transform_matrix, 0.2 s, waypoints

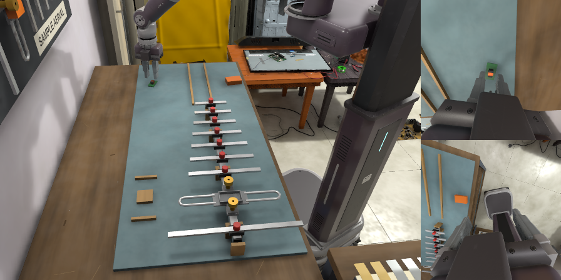R 344 67 260, 0 0 -100, 0 -100 0, 94. L 497 513 51, 0 -1 -100, 69 72 -1, 26. Base. Camera -612 948 667, 65 -42 -63, -53 -85 2
right matrix: 1.000 0.000 -0.002 0.344 0.000 -1.000 -0.002 0.067 -0.002 0.002 -1.000 0.260; gripper: 0.094
left matrix: -0.724 0.690 -0.003 0.497 0.690 0.724 -0.007 0.513 -0.003 -0.007 -1.000 0.051; gripper: 0.026
base: 0.000 0.000 0.000

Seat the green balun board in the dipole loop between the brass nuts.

right matrix: 1.000 0.000 -0.001 0.343 0.000 -1.000 -0.001 0.067 -0.001 0.001 -1.000 0.260
left matrix: -0.724 0.690 -0.004 0.494 0.690 0.724 -0.008 0.513 -0.002 -0.008 -1.000 0.029
